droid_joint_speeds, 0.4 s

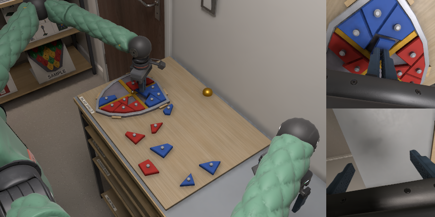R joints -7 114 14 108 114 -87 22, 622 -582 272, 0 0 -100, 0 100 0, 110. L joints 100 46 -100 116 -86 84 10, 688 158 68, 0 0 -100, -85 -52 0, 6. Torso joints 517. Base. Camera 82 -834 1084, 42 58 -70, 81 -59 -1

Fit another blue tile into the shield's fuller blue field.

[0.01, 0.00, 0.00, 0.00, 0.00, 0.00, 0.00, 0.00, 0.00, 0.00, 0.00, 0.01, -0.01, 0.00, 0.00, 1.00, 0.000, 0.000, 0.000, 0.000]
